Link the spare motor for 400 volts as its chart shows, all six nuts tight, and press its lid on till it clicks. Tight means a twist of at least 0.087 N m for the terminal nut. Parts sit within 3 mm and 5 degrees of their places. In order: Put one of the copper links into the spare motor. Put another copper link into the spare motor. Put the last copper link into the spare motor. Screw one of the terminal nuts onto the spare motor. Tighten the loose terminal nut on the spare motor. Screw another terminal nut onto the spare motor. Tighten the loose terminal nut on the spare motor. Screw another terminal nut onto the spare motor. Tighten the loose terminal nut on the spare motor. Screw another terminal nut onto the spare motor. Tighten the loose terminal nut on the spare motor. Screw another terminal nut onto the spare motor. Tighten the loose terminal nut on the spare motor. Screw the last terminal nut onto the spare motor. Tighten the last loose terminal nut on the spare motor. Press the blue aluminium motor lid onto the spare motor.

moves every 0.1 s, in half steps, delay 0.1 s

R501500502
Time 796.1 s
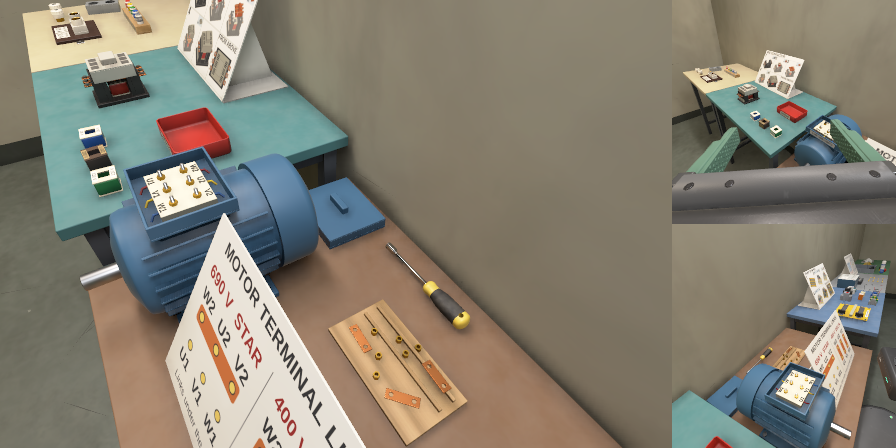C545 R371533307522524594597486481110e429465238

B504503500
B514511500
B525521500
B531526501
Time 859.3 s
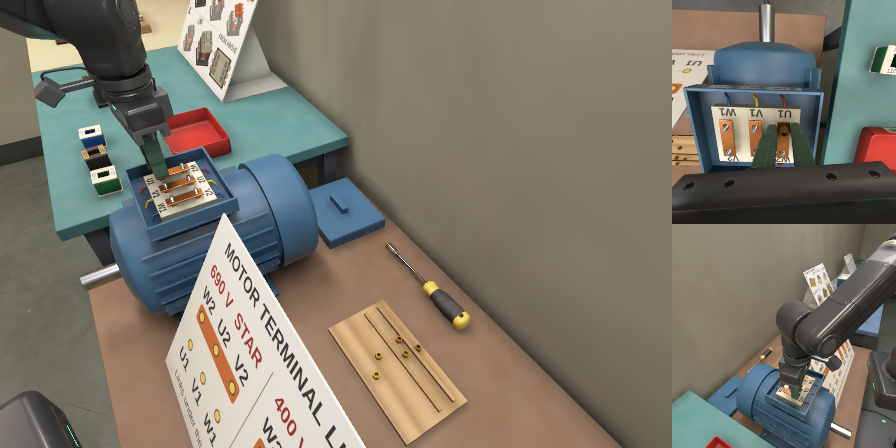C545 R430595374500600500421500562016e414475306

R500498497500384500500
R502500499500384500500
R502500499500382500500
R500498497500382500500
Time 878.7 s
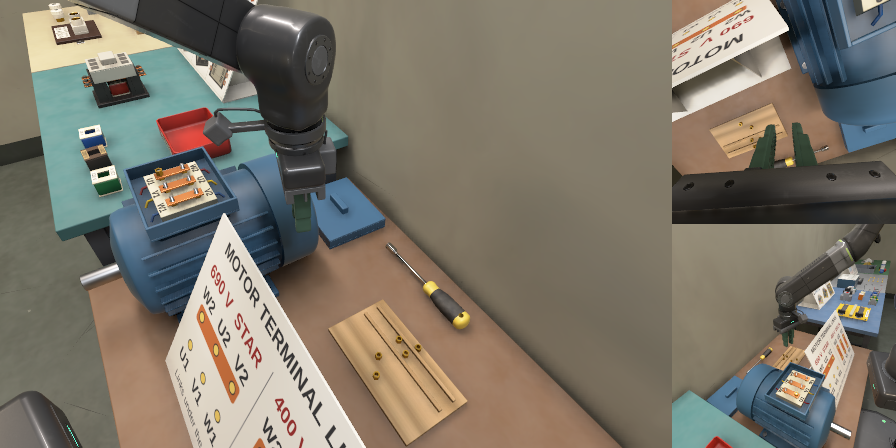C545 R492600347499600500460500592019e443477301

R562562459499412498500
R559566459499412498500
R559572459500412497500
R556578458502414499500
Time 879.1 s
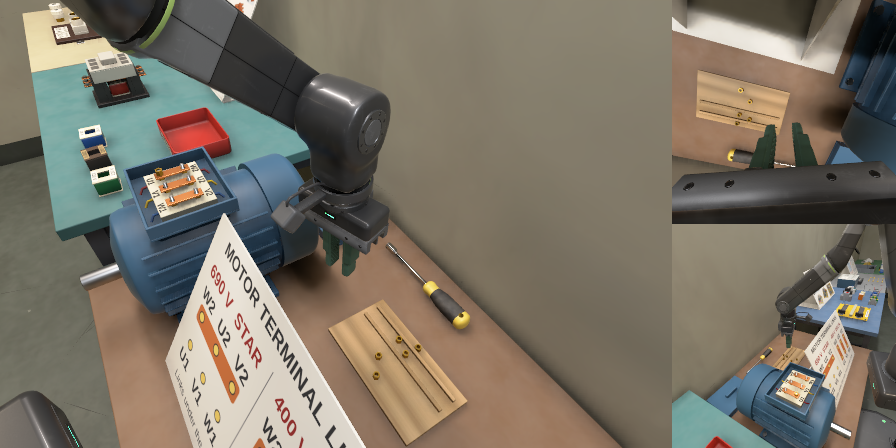C545 R505614339500600500412500548019e456484306

R554588458500414500500
R550598461499416498500
R541600465500426497500
R530594474500440497500
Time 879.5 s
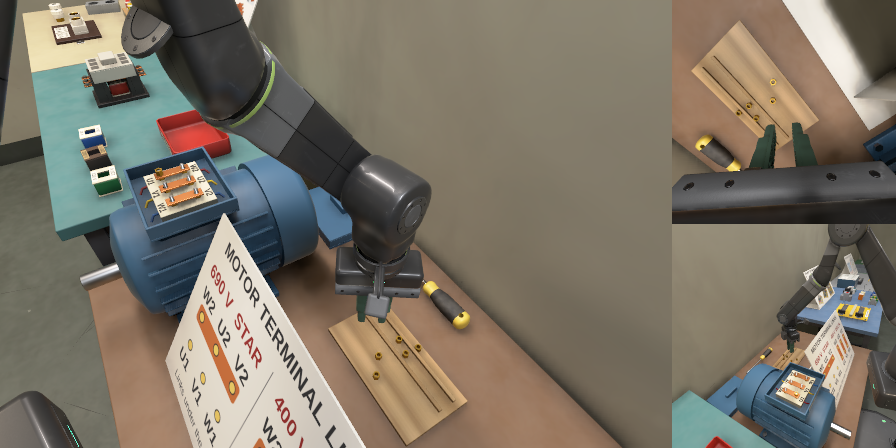C545 R516635331499600500400499490019e472497311

R518576484499462498500
R507554492500480500500
R500530497502492499500
R499516498
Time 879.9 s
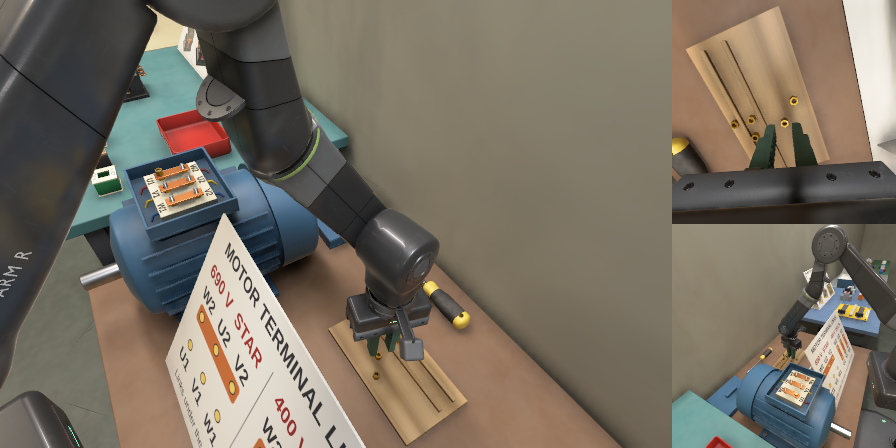C545 R519648328499600500404499471019e479507315

R499508498
R500506500
hold
hold
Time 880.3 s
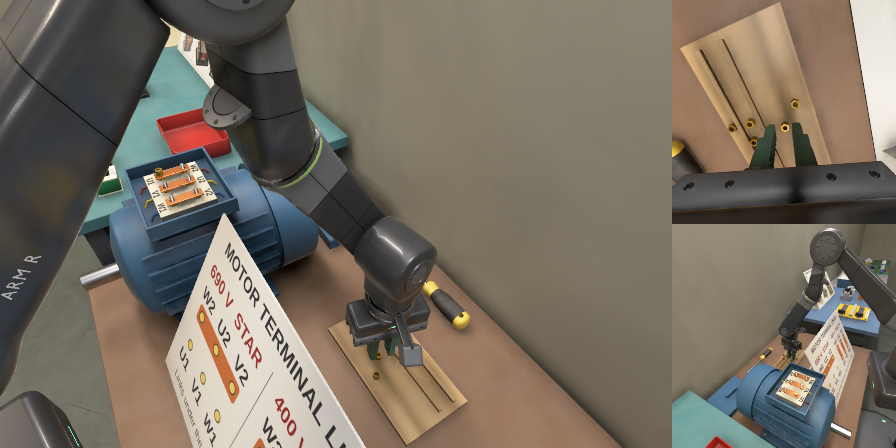C545 R519650328500600500404500471019e480508315

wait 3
R496500501
hold
R497498500
hold
hold
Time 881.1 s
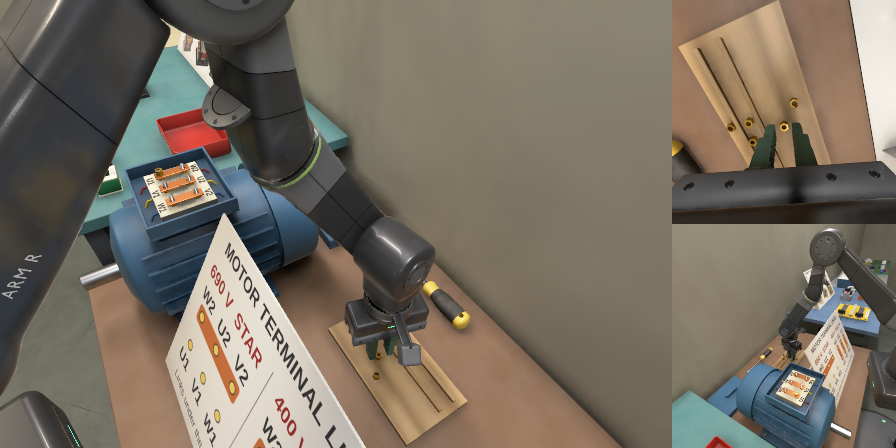C545 R518650329500600500404500471019e479508315

R497508500500494500500
R497516500500490500500
R497516500500492500500
R500512500
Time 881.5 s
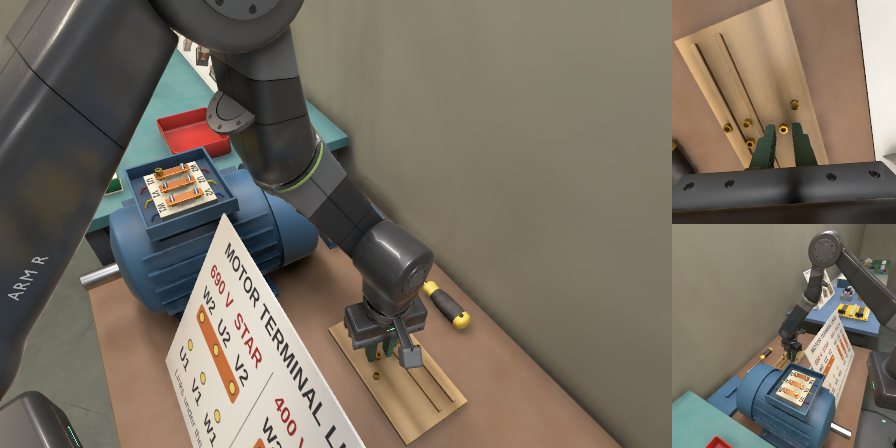C545 R518652329500600500406500467019e480510316

hold
hold
R497498500500500500481
hold
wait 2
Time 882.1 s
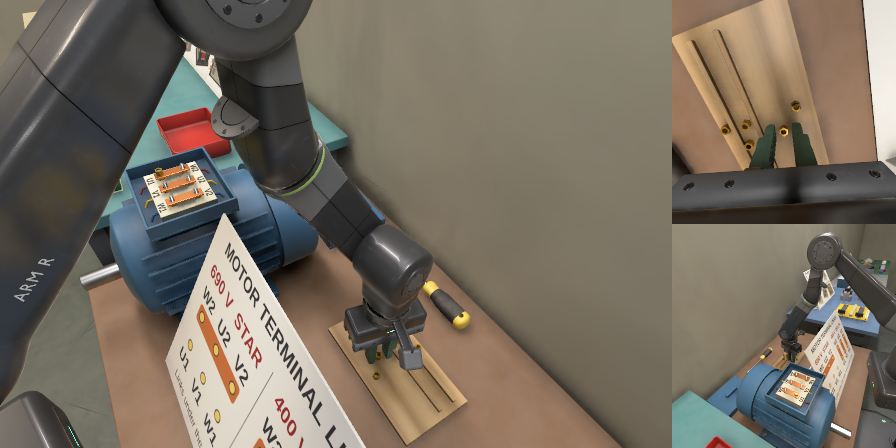C545 R518653329500600500406500466019e481511317

hold
hold
R499498498
R499488498
R499476498
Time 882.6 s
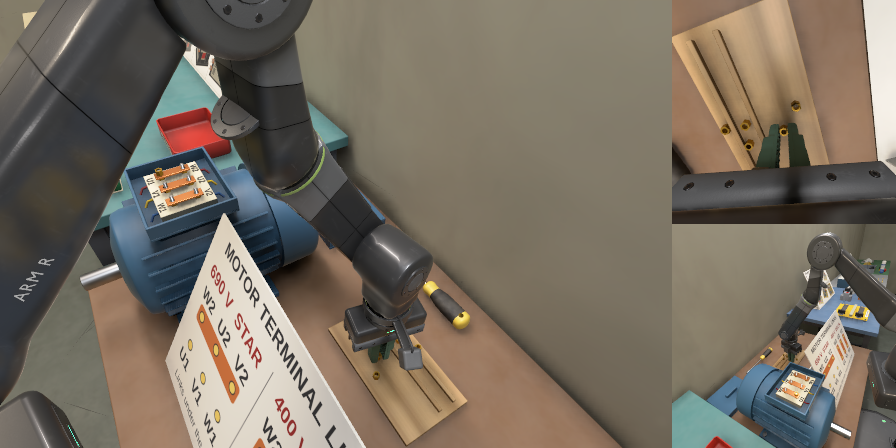C545 R518653329500600500406500466009e481510317

R499474498
R499480498
R499488498
hold
